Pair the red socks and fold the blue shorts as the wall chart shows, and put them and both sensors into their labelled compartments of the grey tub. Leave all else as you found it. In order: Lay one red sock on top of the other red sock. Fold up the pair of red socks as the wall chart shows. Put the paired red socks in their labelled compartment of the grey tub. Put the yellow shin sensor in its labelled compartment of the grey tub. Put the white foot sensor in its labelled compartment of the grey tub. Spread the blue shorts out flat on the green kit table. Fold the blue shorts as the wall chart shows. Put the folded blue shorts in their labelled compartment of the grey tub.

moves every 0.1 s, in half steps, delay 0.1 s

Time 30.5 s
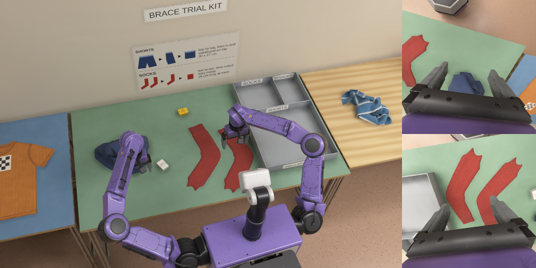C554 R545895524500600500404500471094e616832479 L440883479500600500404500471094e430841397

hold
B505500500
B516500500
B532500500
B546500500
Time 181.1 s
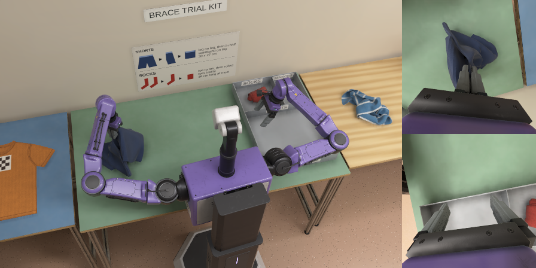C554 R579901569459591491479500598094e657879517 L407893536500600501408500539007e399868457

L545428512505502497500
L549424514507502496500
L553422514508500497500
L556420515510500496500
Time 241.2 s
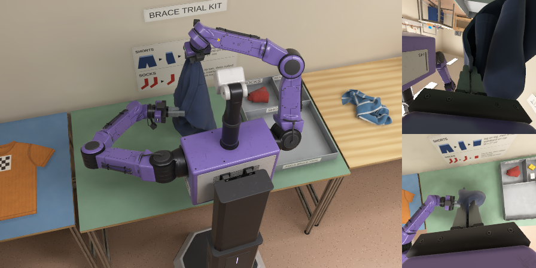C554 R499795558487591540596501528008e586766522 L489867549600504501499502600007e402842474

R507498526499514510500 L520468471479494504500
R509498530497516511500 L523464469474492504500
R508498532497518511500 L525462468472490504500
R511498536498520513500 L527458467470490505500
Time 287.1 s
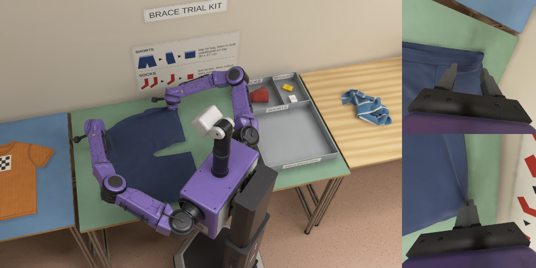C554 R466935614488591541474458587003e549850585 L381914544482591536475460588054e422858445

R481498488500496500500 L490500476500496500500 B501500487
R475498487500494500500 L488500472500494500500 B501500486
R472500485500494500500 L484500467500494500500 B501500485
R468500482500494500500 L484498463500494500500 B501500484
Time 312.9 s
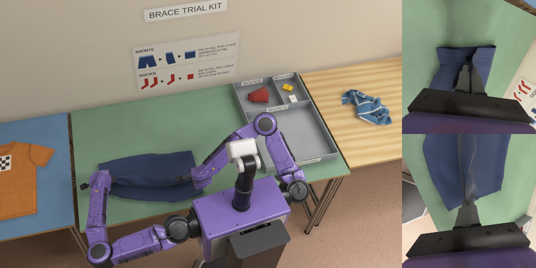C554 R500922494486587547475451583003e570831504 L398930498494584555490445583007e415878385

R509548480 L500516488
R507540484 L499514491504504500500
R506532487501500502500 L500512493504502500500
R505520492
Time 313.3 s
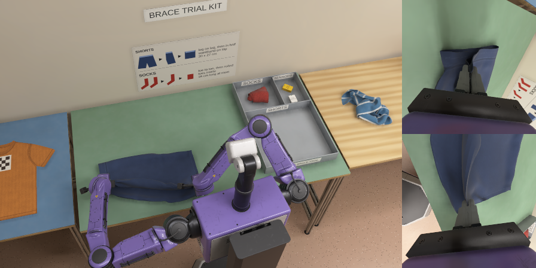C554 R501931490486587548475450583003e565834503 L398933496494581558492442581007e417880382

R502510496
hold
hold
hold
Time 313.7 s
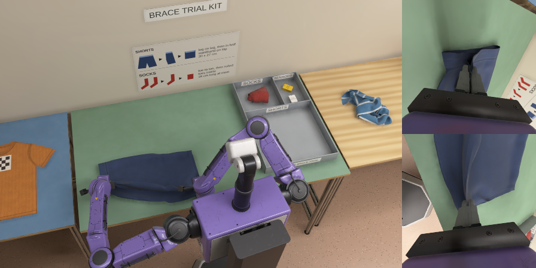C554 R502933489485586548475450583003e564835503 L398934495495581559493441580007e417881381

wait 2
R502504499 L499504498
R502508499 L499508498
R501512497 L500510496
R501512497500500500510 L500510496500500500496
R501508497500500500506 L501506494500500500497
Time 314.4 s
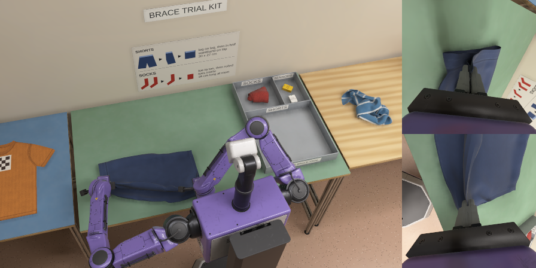C554 R502934489485586548475450583003e563836503 L398935495495581559493441580007e417881381

R502504496500500500516 L501502494500500500514
R502498496 L501498494
R503496493500500500524 L501496494500500500511
R501492494 L503494493
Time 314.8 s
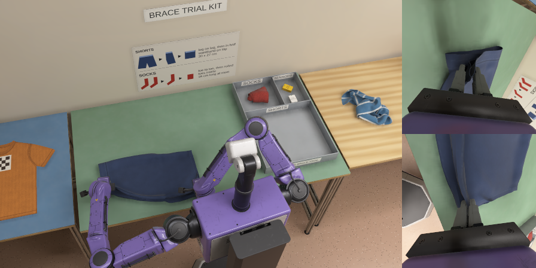C554 R502935488485587548475450583007e562837503 L398936494495581559492441580021e418881380

R503492493500500500526 L503492493
R504488491 L504488491
R504484488499498498500 L503484486
R506476482496498498500 L505476478
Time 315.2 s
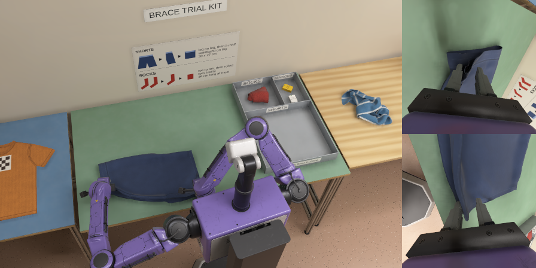C554 R502934487485586548475450583033e563836503 L398935493495581559492441580032e418882379

R506470480493498497500 L506470472500502500503
R507464477491498496500 L506464468
R509462476489498497503 L506464468
R507460477488496496500 L503464470
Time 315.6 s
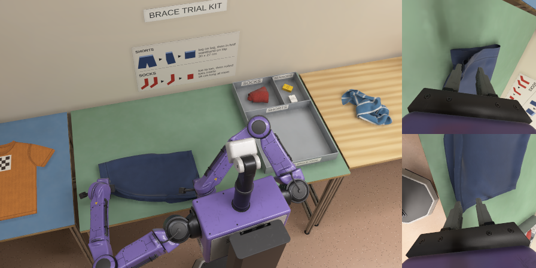C554 R503930484486588545473453584033e565834503 L399930489495581559493441580035e421885375

R506464482488496496500 L503466475
R504468488491494496500 L498470482499498498500
R504474495492492495500 L497474492499496498504
R504478500493488497500 L494478499497492495500
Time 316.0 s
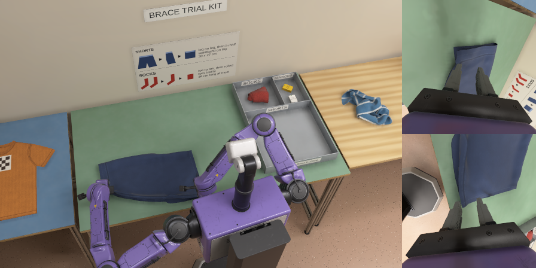C554 R504924481487591539471459586036e569832504 L399925485495581559493441580035e424887371

R507480503493484497504 L494478501495488492500
R510482505493480497500 L492480503492484486500
R514482508494476494500 L490480504491480482505
R518482510494472494500e545490512 L489482505489474479500
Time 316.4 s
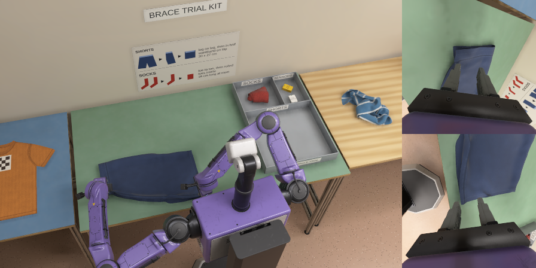C554 R505920481485593535463462585040e574831506 L398921484495582557486443581039e423885373

R519482512494468494504 L488482507488470477500
R522484512494466494500 L488484507486466473500
R523484514495464496500 L489484509485466472505
R526486515495462496500 L489486509484464470500
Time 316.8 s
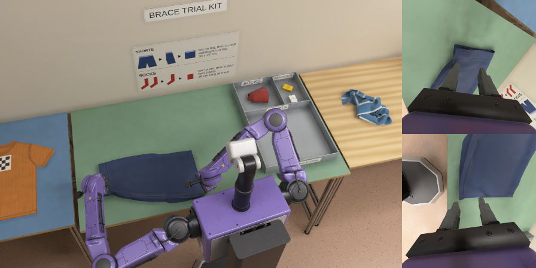C554 R508917483483594529448466579044e581830508 L396918485497586551466451581044e419881377

R527488516495462496503 L490488511484462470500
R527490516497460495500 L490490511485462469500
R527490516497462495500 L491490512485462469505
R527492516497462495500 L491492512486462471500
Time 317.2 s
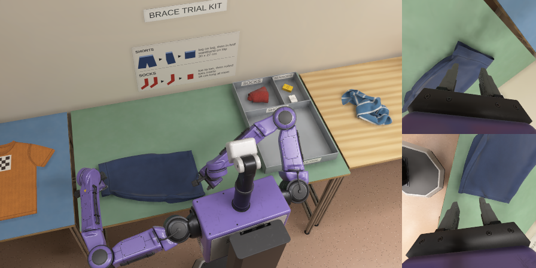C554 R512915485480595523432470566047e591831511 L394916487503590543443466575049e416877383

R527494516498464497503 L494492513486464473500
R526496515498464497500 L494496513487466475500
R526498515499466498500 L495498515485468476504
R527498516499466498500 L493502516486468478500
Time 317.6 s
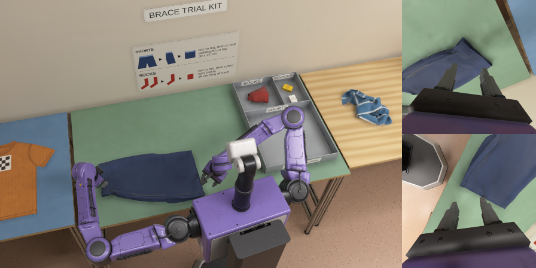C554 R516914488477596517418472551050e600832513 L393915489509592537424482563054e414873389

R528500518499466498503 L494502518485466479500
R530500519499466498500 L494504520482462483500
R533500519499464498500 L492504521481460484505
R534500521499462498500 L491506524479458485500
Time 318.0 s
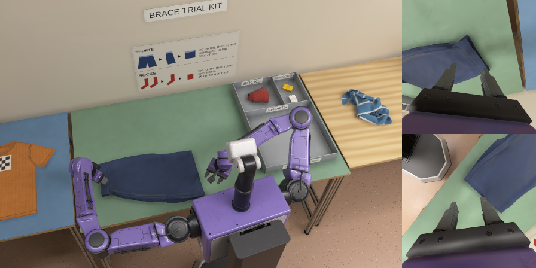C554 R521914491476596512410473534053e608835513 L392916492514594531412497548058e412870396

R535500523499462498503 L491508524477458486500
R535500523499462498500 L490508525476458489500
R535500523498464497500 L490508525476458489504
R534500521498464497500 L490510525478460490500
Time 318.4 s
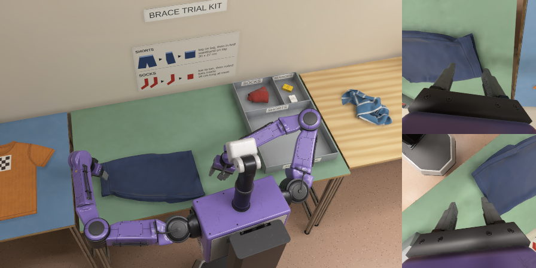C554 R526914494474596506405474514056e618838513 L391917496516596523404510526063e411865405

R534500521499466498500 L491508524478460490500
R532500520499468498500 L493510523478462490500
R530500519499470498503 L492508521479464492500
R527498516499474498500 L494508520480470494500
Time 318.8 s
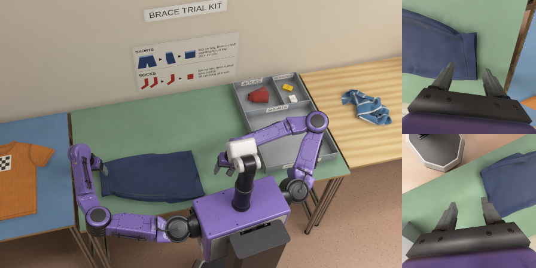C554 R532914498475597500403475496056e626841512 L389918500517598514402517502067e411862415

R524500516499476498500 L494508518482472494503
R520500513499480498500 L495506515486478497500
R516500511499484498500 L496506512489482497500
hold
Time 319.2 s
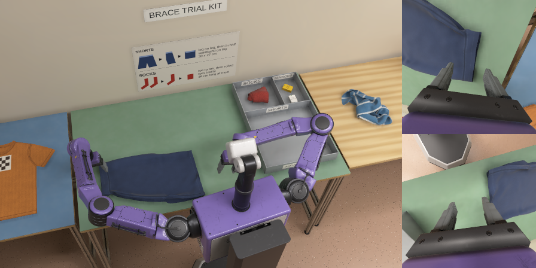C554 R536914500476597496405476482059e631843510 L388920503519598506403520483070e413859423

L499502506497494499500
R503500501
L500500500
hold
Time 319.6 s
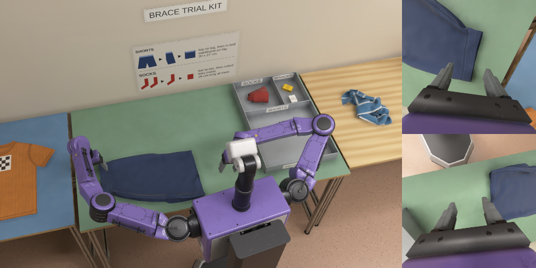C554 R537914501477597494405476478059e632843510 L388920504520598505405520478070e413859426

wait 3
L501510497
L502520496499500503500
L504534495499498506500
L504540495498498508500
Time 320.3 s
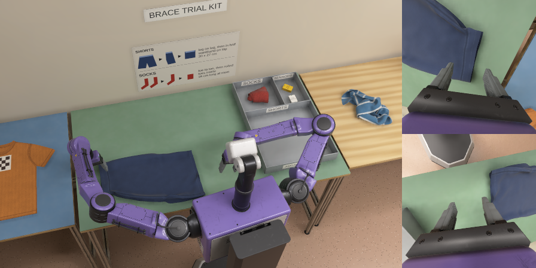C554 R537914501477597494405476478059e632843510 L388921504519598505404520478070e413859426

L505546492498498508500e495514489
L503546493498498508497e495520492
L503546493498498508497e496516493
L504542495
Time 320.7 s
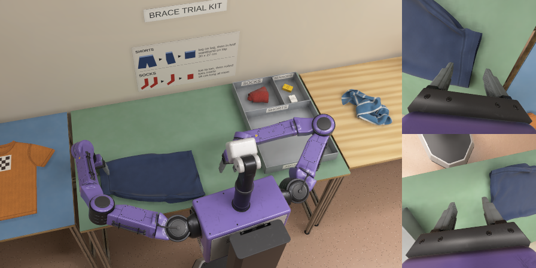C554 R537914501477597494405476478059e632843510 L389928503515599504404516477067e413861424

L502538496499500506500
R500500500 L503534498499500506500
L502532499
L502528499499500506497
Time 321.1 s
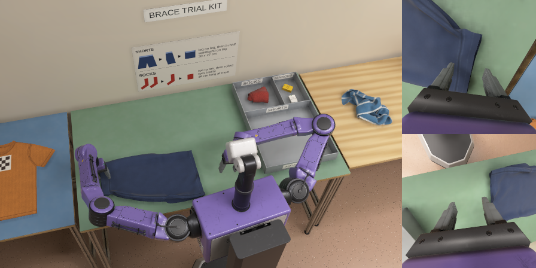C554 R537914501477597494405476478059e632843510 L389935502512599503404512476067e412863424

L500526500
L502524499
L502520499
L502514499
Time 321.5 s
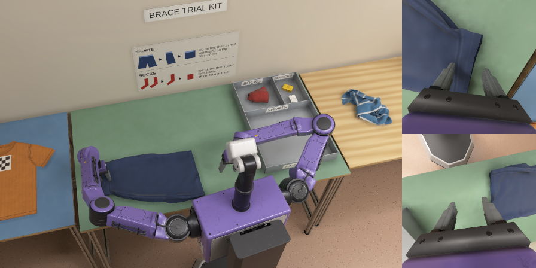C554 R537914501477597494405476478059e632843510 L389939502509600502403510476064e412864425

L500508500
hold
hold
hold
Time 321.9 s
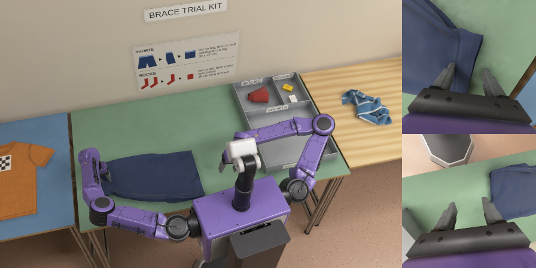C554 R537914501477597494405476478059e632843510 L389941502509600502403510476064e412864425

hold
L500502500
L500504500
L501506502
L502508499
L502508499
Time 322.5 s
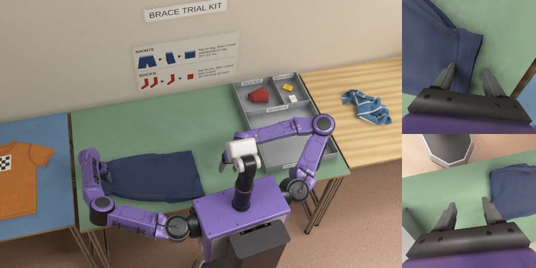C554 R537914501477597494405476478059e632843510 L389942502509600502403510476064e412864425

L502508499
L500508500
hold
hold
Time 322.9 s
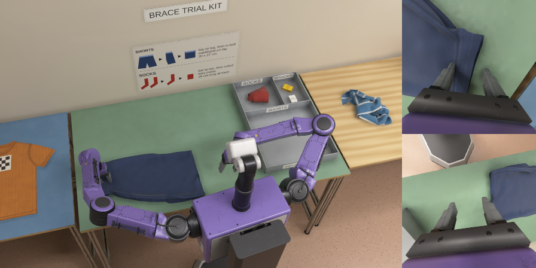C554 R537914501477597494405476478059e632843510 L389943502509600502403510476064e412865425

L500504500498500501500
L500506500
hold
L500506500500500500500
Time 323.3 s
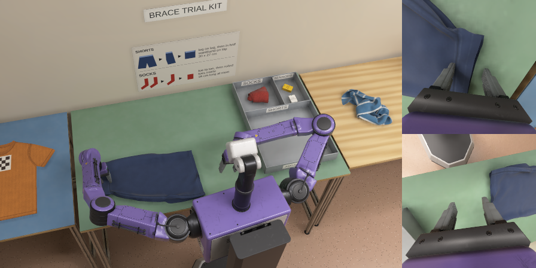C554 R537914501477597494405476478059e632843510 L389943502509600502403509476064e413865425

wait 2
L503506501
L506506501501500497495
L508506502
L511506503501500494491
L511506503
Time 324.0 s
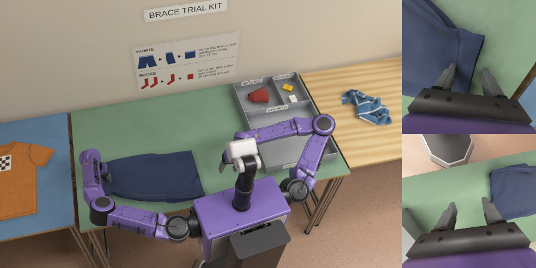C554 R537914501477597494405476478059e632843510 L390943502509600502403509476059e412865425

L508506502500500496494
L511506503501500494500
L511506503501500494495
L511506503501500494500
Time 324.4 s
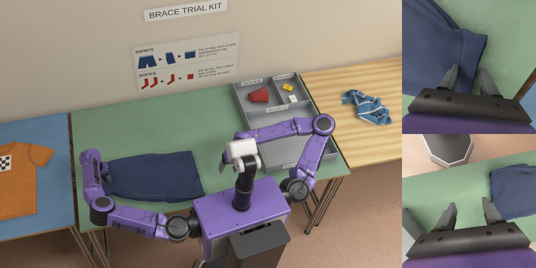C554 R537914501477597494405476478059e632843510 L391943502511599503404511476049e413865425

L511506503501500494494
L512506504500500493500
L511506503502500492491
L512506504502500492490
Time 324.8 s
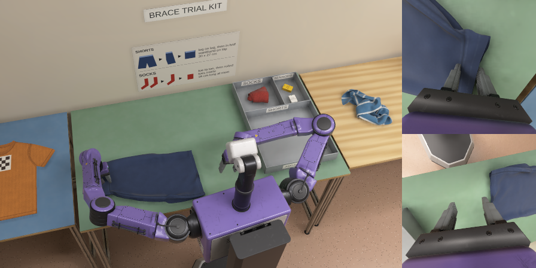C554 R537914501477597494405476478059e632843510 L392943503513599503404513476039e412865425

L508506502502500492496
L511506503501500490500
L511506503503500489494
L514506503503500486500
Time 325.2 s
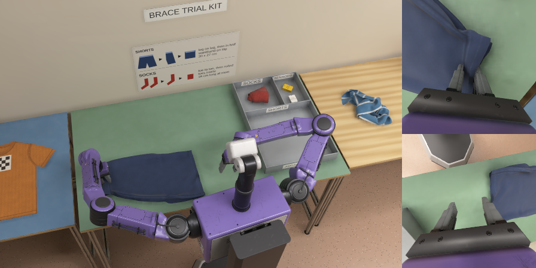C554 R537914501477597494405476478059e632843510 L393943503517598504405518476027e413865426

L511504503505500485494
L511506503504500481500
L508506502504500481492
L508506502504500483492
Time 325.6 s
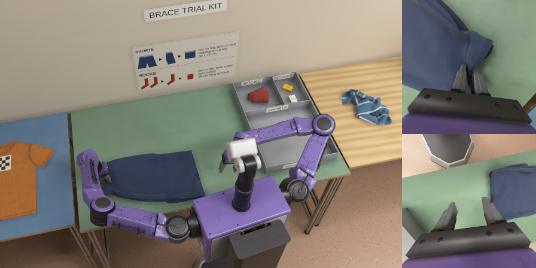C554 R537914501477597494405476478059e632843510 L395943503525597506406526477016e412866426

L504506500501500490495
L503506501500500496495
hold
hold
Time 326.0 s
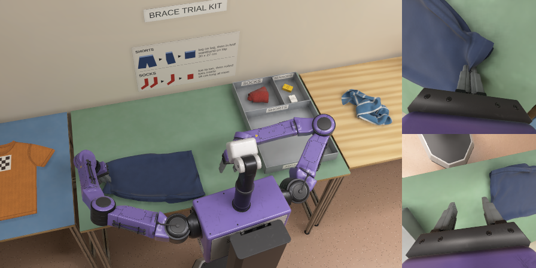C554 R537914501477597495405476478059e632843510 L396942504532594508408533477005e413867427

hold
hold
L499512498500500500490
hold
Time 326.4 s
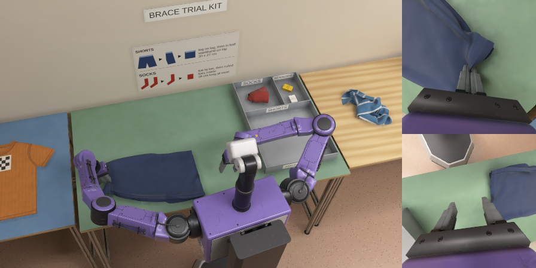C554 R537914501477597494405476478059e632843510 L396942504532594508408533477006e413867427

hold
hold
L501504497
L503496498498500504500
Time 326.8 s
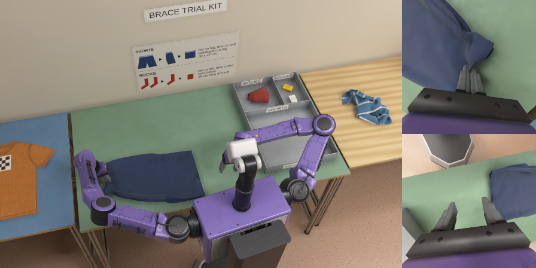C554 R537914501477597494405476478059e632843510 L396942504532594509409533477005e413867426

L507486500
L510474501499500506500
L514462503499500506500
L517456504499500506500
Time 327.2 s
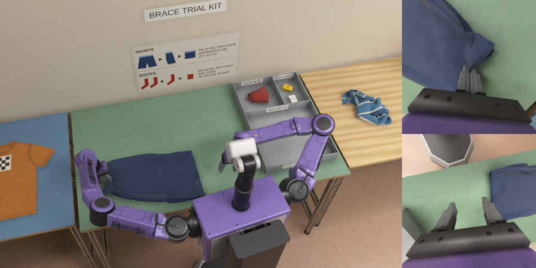C554 R537914501477597494405476478059e632843510 L397940504530595508408531477005e412866425

L517454504497502507500
L517456504e500488493
L514458503498500504500e500490493
L514460503498500504500e500492493
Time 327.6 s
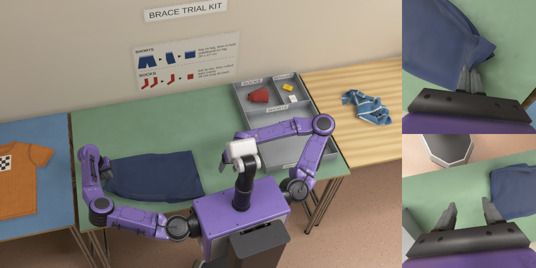C554 R537914501477597494405476478059e632843510 L400933505527596506407528477005e412863424

L511466503
L511474503
L506484501499500503500
hold
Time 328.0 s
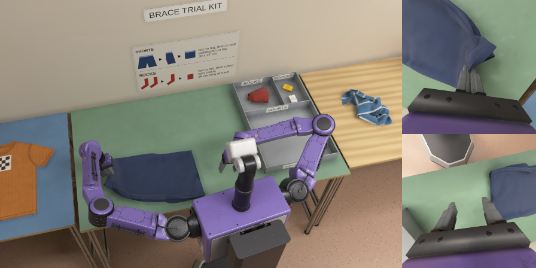C554 R537914501477597494405476478059e632843510 L402927505525597506406526477005e412862423

hold
hold
hold
L509484504
L520468506499500503500
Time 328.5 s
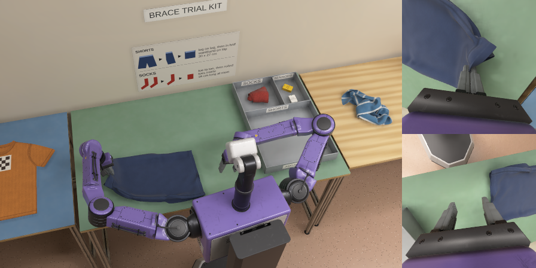C554 R537914501477597494405476478059e632843510 L402927505525597505406525477005e412861422

L534450509500500504500
L544440510500500507500
L552432512498500508500
L558430513499500510500
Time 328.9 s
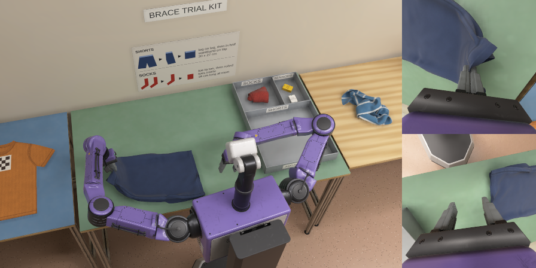C554 R537914501477597494405476478059e632843510 L407919506522597505405523477005e413859422

L562436516497500511500
L563444515497500511500
L566454515497500511500
L567462517497500511500e512474519
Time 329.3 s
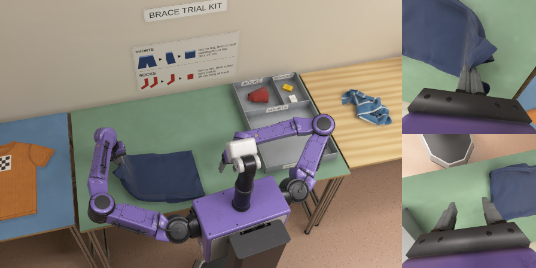C554 R537914501477597494405476478059e632843510 L417909509516599504404516476005e414853422

L573468518497500514500e513474525
L575470519495500515500e517472532
L580474519496500517500
L583478519496500517500
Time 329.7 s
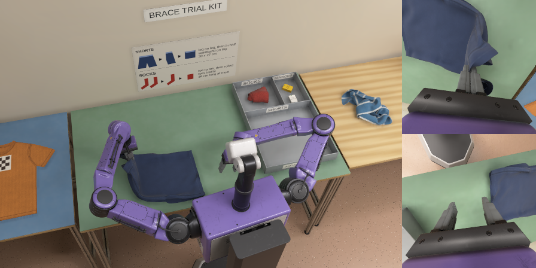C554 R537914501477597494405476478059e632843510 L428904512508600502403509476005e416849426

L583482519496500517500
L583488519494500518500
L583496519494500518500e537466552
L585506520496500519500e540468557
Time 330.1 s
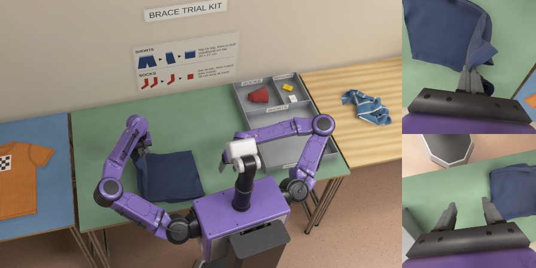C554 R537914501477597494405476478059e632844510 L442901515498600500403498476005e421842433

L585516520496500519500e544474560
L585524520497500521500e552474564
L584532518497500521500e556478567
L583536519496500519500e559482569
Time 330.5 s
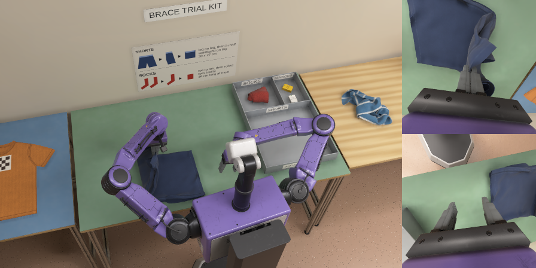C554 R537914501477597494405476478059e632844510 L455904518487599497404487476005e428837443

L577538518496502519500e561488568
L572538517494502518500e562492562
L563540515496502517500e559498557
L558540513496500517500e560502555
